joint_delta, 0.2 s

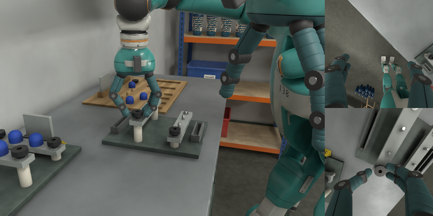R joints 107 49 -84 84 100 -84 -113, 542 -120 946, -1 0 -100, -98 19 1, 30, tips 0 -24 145, 12 23 146, -12 23 146. L joints 133 69 -107 92 -61 84 -47, 508 232 1075, 0 0 -100, 0 -100 0, 126, tips 0 75 145, 12 -74 147, -12 -74 147. Torso joints 451. Base. Camera 736 435 1180, -40 -84 -36, -91 42 2

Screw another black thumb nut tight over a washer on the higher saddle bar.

R489496513496494493229501t500501500i500499500m500501500 L498499500499500499499500 T501 B500500500
